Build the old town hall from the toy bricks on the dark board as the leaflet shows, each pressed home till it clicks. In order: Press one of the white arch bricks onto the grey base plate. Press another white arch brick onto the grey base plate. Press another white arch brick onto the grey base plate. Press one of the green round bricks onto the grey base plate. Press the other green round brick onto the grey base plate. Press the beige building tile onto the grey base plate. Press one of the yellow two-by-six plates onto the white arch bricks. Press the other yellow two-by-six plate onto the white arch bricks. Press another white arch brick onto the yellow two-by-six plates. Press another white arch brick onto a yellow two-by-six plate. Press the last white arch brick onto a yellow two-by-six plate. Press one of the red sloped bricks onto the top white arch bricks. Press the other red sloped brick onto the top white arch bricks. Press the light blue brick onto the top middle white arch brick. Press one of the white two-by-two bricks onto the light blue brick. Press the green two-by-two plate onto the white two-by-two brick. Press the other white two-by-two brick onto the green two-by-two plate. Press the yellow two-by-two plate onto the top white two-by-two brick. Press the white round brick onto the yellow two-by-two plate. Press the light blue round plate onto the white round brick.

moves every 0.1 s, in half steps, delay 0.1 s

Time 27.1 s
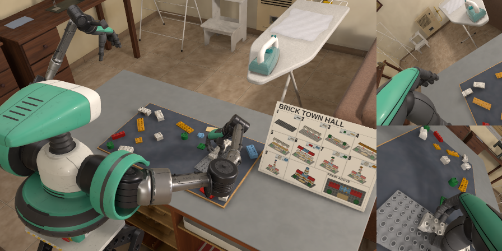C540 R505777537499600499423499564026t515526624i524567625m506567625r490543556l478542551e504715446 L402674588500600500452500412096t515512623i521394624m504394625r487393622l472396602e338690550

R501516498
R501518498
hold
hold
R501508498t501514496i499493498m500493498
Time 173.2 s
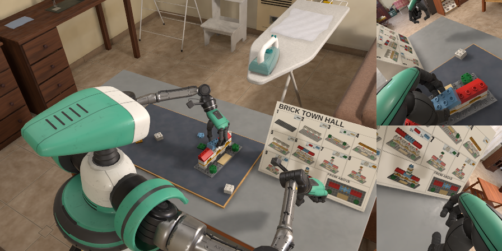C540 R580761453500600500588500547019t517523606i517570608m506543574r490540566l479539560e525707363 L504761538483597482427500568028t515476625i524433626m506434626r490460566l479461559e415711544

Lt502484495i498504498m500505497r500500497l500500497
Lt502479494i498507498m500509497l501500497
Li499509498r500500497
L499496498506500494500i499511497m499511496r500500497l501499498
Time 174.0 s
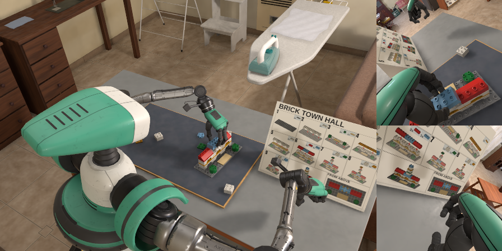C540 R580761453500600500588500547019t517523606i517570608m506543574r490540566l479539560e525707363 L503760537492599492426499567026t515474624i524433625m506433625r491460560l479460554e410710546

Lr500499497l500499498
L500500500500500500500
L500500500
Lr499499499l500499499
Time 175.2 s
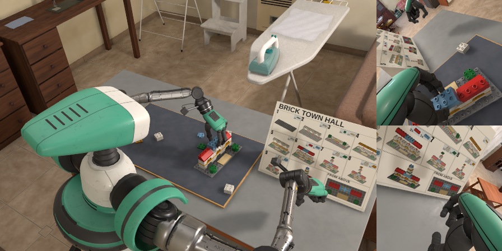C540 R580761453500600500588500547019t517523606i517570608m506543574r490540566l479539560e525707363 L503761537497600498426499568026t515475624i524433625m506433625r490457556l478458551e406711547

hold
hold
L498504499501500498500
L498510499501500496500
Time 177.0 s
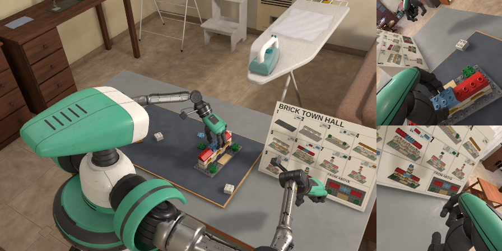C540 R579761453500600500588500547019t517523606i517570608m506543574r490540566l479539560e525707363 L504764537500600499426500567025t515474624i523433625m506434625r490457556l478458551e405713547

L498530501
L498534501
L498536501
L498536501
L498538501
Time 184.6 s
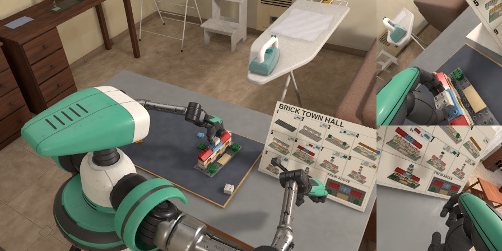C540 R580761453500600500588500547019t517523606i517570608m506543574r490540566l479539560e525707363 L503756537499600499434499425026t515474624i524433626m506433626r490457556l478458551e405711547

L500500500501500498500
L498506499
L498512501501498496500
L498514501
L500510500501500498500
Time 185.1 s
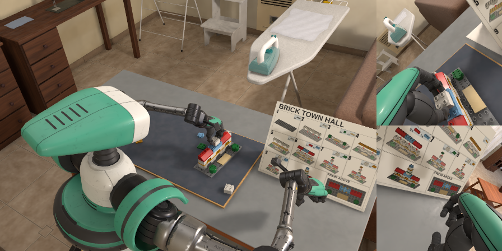C540 R580761453500600500588500547019t517523606i517570608m506543574r490540566l479539560e525707363 L503758537501600500434500425026t515474624i524433626m506433626r490457556l478458551e405712547

hold
L500502500
hold
hold
L500504500t501475492i498513496m499513495
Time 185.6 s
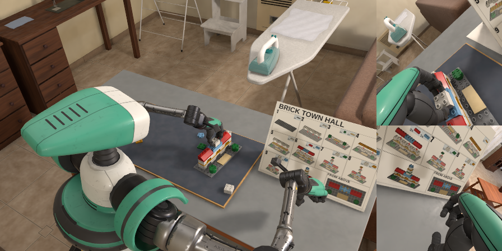C540 R580761453500600500588500547019t517523606i517570608m506543574r490540566l479539560e525707363 L503759537502600500434501425026t515474624i524433626m506433626r490457556l478458551e404712547

L500510500t501474491m499514494
L500514500i498514496
L498516499t502473491
L498518499
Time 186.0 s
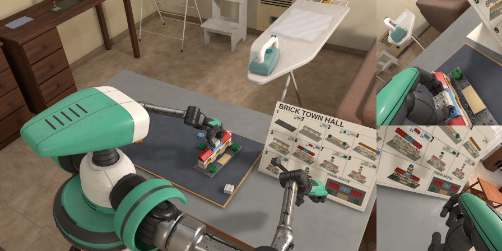C540 R580761453500600500588500547019t517523606i517570608m506543574r490540566l479539560e525707363 L503759537502600500434501425026t514474624i523433625m506433625r490457556l478458551e404713547

L498518501
L498518499
L498520499
hold
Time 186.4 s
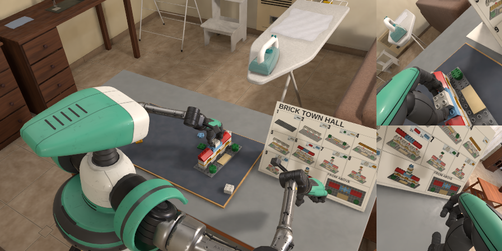C540 R580761453500600500588500547019t517523606i517570608m506543574r490540566l479539560e525707363 L503760537502600500434502425026t514474624i523433625m506433625r490457556l478458551e404713547

hold
L498510501t501486496i499507498m500507498
L498504501500500500500t500499500i500500501m500501500
L498502501t500501500i500499500m500499500
Lt500501500i500499500m500499500
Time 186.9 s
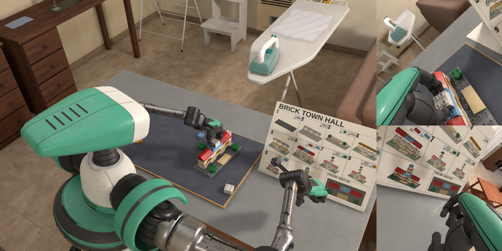C540 R580761453500600500588500547019t517523606i517570608m506543574r490540566l479539560e525707363 L503760537503600500434502425028t514475624i524432626m506432625r490457556l478458551e404713547

L498502499t500501500i500498500m500498500
Lt500501500i500498500
Lt500501500m500499500
L500498500t500502500i500498500m500498500
L500488500t500503500i500498500
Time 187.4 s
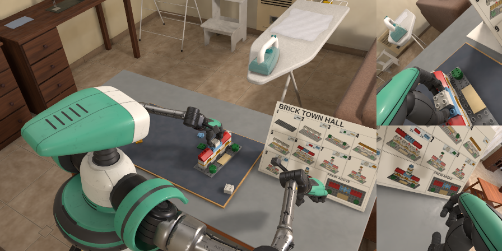C540 R580761453500600500588500547019t517523606i517570608m506543574r490540566l479539560e525707363 L503760537502600500434502425032t514477624i524430626m506430625r490457556l478458551e404713547

L498478499t500502500m500498500r500501501l500501501
L494468506500498500500i500499500m500498500r500500503l500500503
L490464512500496500500r500501504l500501504
L487474517500494500500r500502507l501503504
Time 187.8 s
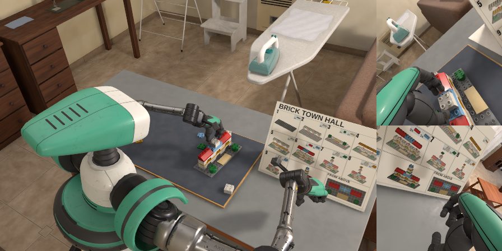C540 R580761453500600500588500547019t517523606i517570608m506543574r490540566l479539560e525707363 L502755538503600500435502424037t514479624i524428626m506427625r490457558l478458553e403712548

L487490517500494500500l501502505
L491498510r500499503
L497500503499498502500r500500502
Ll500500502
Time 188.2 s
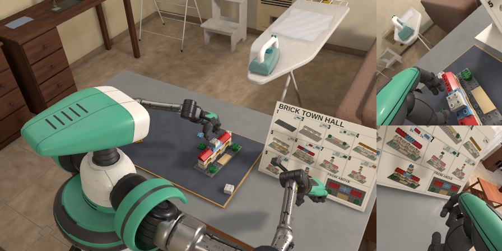C540 R580761453500600500588500547019t517523606i517570608m506543574r490540566l479539560e525707363 L500753541502600500437502422037t514479624i524428626m506427625r490459564l479461558e401711548

hold
Li500499500r500500501
Lt501504501i500494501m500504498
Lt500514502i497484502m499517487
Lt501523501i496478500m499525471
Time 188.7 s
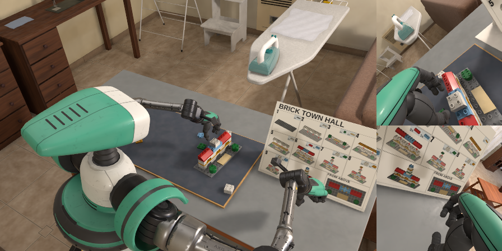C540 R580761453500600500588500547019t517523606i517570608m506543574r490540566l479539560e525707363 L500753541502600500438501422038t514480624i524426626m506428625r490459566l478461560e402711548

Lt501525499i495475497m500523456
Lt501520497i494483496m501512468
Lm501501483
Lm500500493
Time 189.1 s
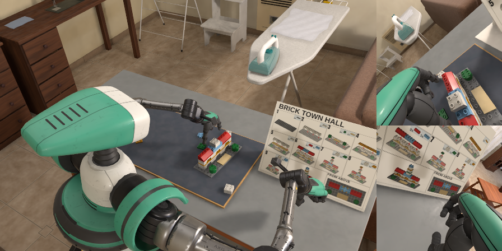C540 R580761453500600500588500547019t517523606i517570608m506543574r490540566l479539560e525707363 L500753541502600500438501422066t516508624i518397625m506456582r490459566l478461560e402711548

Li499499500
hold
hold
hold
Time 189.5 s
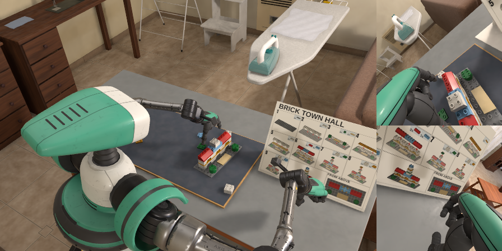C540 R580761453500600500588500547019t517523606i517570608m506543574r490540566l479539560e525707363 L500753541502600500438501422072t516512623i515394624m506456575r490459566l478461560e402711548

L494504505500498500500t499493501i500503501
L491510508t499487501i500508501
L488518513500496500500t500485500i500511501
L484524518500492500500t500488495i500512499
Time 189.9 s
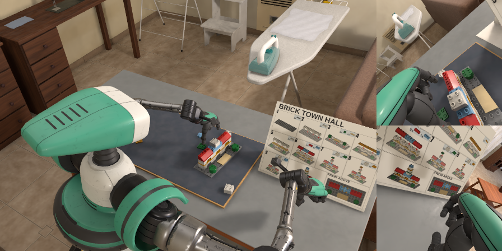C540 R580761453500600500588500547019t517523606i517570608m506543574r490540566l479539560e525707363 L499755542502600500438501421059t515502624i515401625m506456575r490459566l478461560e401711549

L478532525500490500500t500489489i500513491
L475540528500490500500t501489484i501514484
L474544530500490500500t501491487i501511485
L474546530499490502500i500503493e480506502
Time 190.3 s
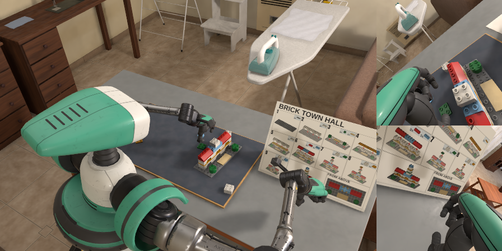C540 R580761453500600500588500547019t517523606i517570608m506543574r490540566l479539560e525707363 L495762547502600500444501417033t516486611i516420613m506456575r490459566l478461560e397713549

L475544528499490502500t500497497i500503497
L478540525500490500500m500500499
L482534518500492500500t500494499i501507497m501500497r500500498l501500498
L486530512502494501500t500499500i500501500m501500500r500501500l501500500
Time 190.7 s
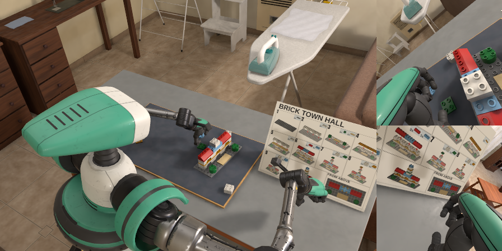C540 R580761453500600500588500547019t517523606i517570608m506543574r490540566l479539560e525708363 L490771553501600500450500413027t516482606i516424607m506456574r490459566l478461560e393715549

L493522508
L496518505500498500500l500500501
hold
hold
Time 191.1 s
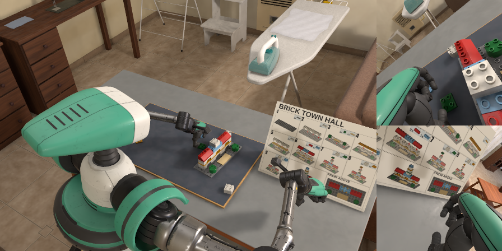C540 R580761453500600500588500547019t517523606i517570608m506543574r490540566l479539560e525708363 L488776554501600500452500412025t516481606i516425608m507456574r490460566l479461560e391717548

hold
hold
hold
L500498500
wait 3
L501514496499502502500
L500530492
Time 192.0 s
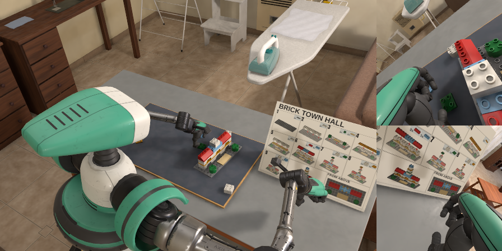C540 R580761453500600500588500547019t517523606i517570608m506543574r490540566l479539560e525708363 L488776554501600500452500412026t516481606i516425608m507456574r490460566l479461560e391717548

L500536494
L499532498
L500522500
L500512500
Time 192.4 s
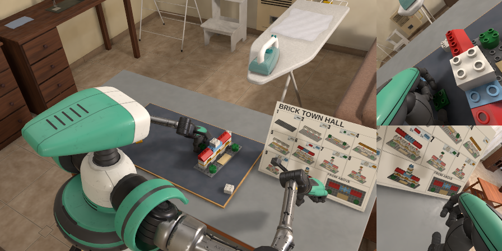C540 R580761453500600500588500547019t517523606i517570608m506543574r490540566l479539560e525708363 L489783553500600500451500413026t516481606i516425608m507456574r490460566l479461560e392720547

hold
hold
Lt500498500i500503500
Lt501495500i501505500
hold
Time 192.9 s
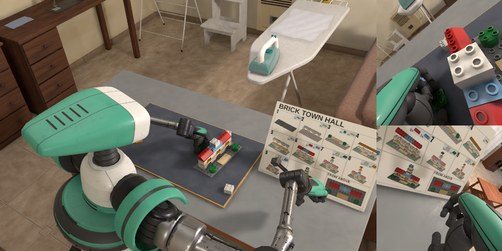C540 R580761453500600500588500547019t517523606i517570608m506543574r490540566l479539560e525708363 L489784554500600500451500413024t516480606i516426607m507456574r490460566l479461560e393720547

Li500505500
Lt500499500i500505500
Lt500499500
Lt500497500i500504501
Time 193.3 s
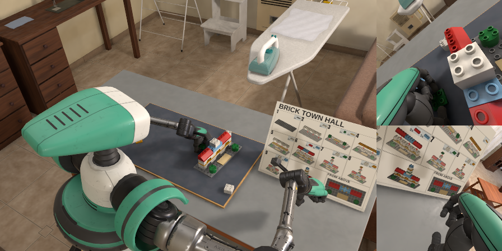C540 R580761453500600500588500547019t517523606i517570608m506543574r490540566l479539560e525708363 L489784554500600500451500413018t517476606i517432607m507456574r490460566l479461560e392720547

Lt500500499i500501500
Lt500498499i501503499m500500498r500499499l500500498
Lt500496498i501505497m500500497r500500497
L501498498t500495499i501505498m500500497l501500497
L501482496500502500500t501494499i501507498m500500497r500500497
L506460494m500500497r500500497l501499497e503480505
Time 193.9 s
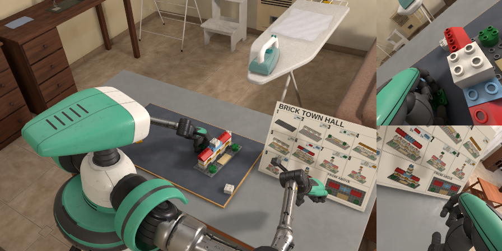C540 R580761453500600500588500547019t517523606i517570608m506543574r490540566l479539560e525708363 L489784553500600500451500413016t517475606i517433607m507456572r490460563l479461558e392720547

L515436486500506500500t500494498m500500497r500500497
L524418476500510500500m500500497r500500497l500500498
L529408467500512500500m500500497r500500497l500500498
L534406464500514500500
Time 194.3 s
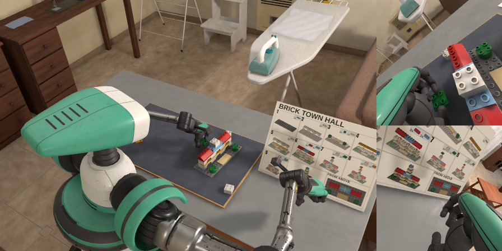C540 R580761453500600500588500547019t517523606i517570608m506543574r490540566l479539560e525707363 L491772550500600500448500415016t517475607i517433608m507456568r491460560l479460555e394716548

L541428456500518500500m500500497r499499498l500499498e537474501
L545456449500518500500
L538486457498516499500
L525506472498512499500m500499498r500499499l500499499
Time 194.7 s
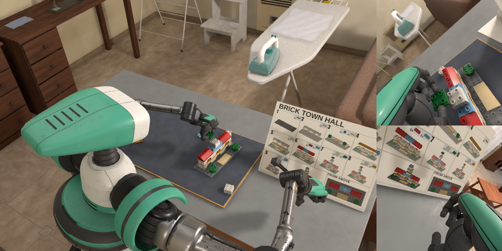C540 R580761453500600500588500547019t517523606i517570608m506543574r490540566l479539560e525707363 L499757541500600500438500421016t517475607i517433608m507456564r490459557l479459552e401711548

L512510487
hold
Lr500498499
hold
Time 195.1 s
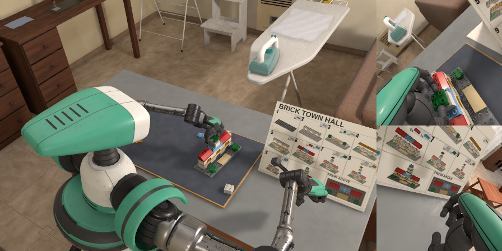C540 R580761453500600500588500547019t517523606i517570608m506543574r490540566l479539560e525707363 L503758537500600499434500425016t517475607i517433608m507455563r490459556l478458551e405712547

L498500499
L499506502492500493500
L499510504485498487500
L499512504489498488500
L498510499495500494500
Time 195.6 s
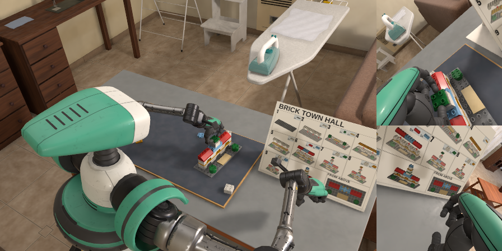C540 R580761453500600500588500547019t517523606i517570608m506543574r490540566l479539560e525707363 L503759538505600494434499425016t517475607i517433608m507455563r490457556l478458551e402713548

hold
hold
L500502500
hold
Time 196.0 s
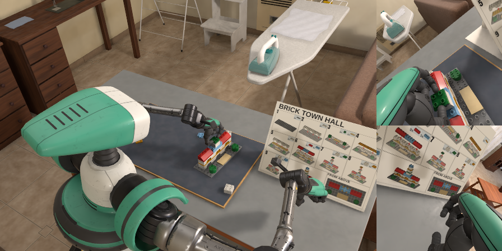C540 R580761453500600500588500547019t517523606i517570608m506543574r490540566l479539560e525707363 L503760538507599492434499425016t517475607i517433608m507455563r490457556l478458551e400714548

Lt500496498i501505498
L500500500t500499499i500502499
L500498500t500501500i500499500
L500486500t500502500i500499500
L498478499502500501500t500503500i500498500
L498482499508500507500t499504500i499496500m500501502r500501501l500501501
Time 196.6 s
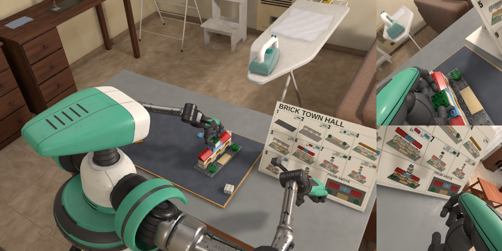C540 R580761453500600500588500547019t517523606i517570608m506543574r490540566l479539560e525707363 L503758538507599492434499425018t517476607i517432608m507455563r490457556l478458551e400714548

L498492499515500513500i499495500m500501506r500501502l500502504
L498496499512500510500r500502506l500501503
L500498500505500506500m500500506r500501504l501501505
Lm499500506r500503504
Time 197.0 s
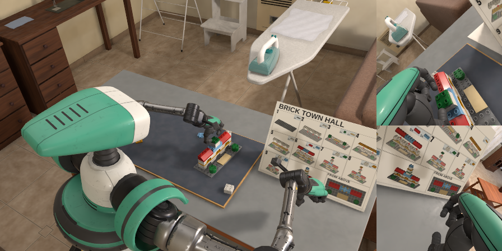C540 R580761453500600500588500547019t517523606i517570608m506543574r490540566l479539560e525707363 L502757538501600500434500425023t516480607i516427608m507456568r490459560l478460554e404712548

Lt500497500i500503500m499500506r500501505l501501505
Lt501491500i501509500
Lt501490500i501507500m500500501l500500502
Lt500498499i500502499m500500499r500499500l500500499
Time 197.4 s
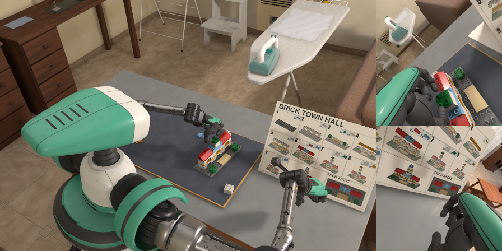C540 R580761453500600500588500547019t517523606i517570608m506543574r490540566l479539560e525707363 L502757538500600500434500425015t517474607i517432608m506456574r490460565l479461560e404712548

Lt499504500i500502500m501500500r500500501l500500499
Lt500499500i500505500r500500501
Lt501498500m500500501l500500501
Lt501496500
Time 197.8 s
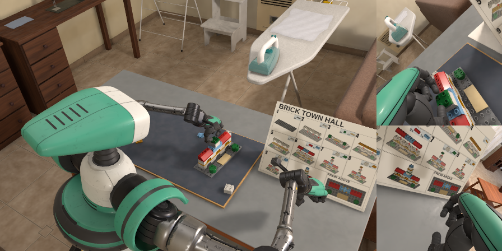C540 R580761453500600500588500547019t517523606i517570608m506543574r490540566l479539560e525707363 L503757538500600500434500425012t517473607i518436608m507456574r490460566l479461559e404712548

Lt500496500i500502500
hold
L498500499t500499500
Lt501499499i501503499m500500499r500500499l500500499
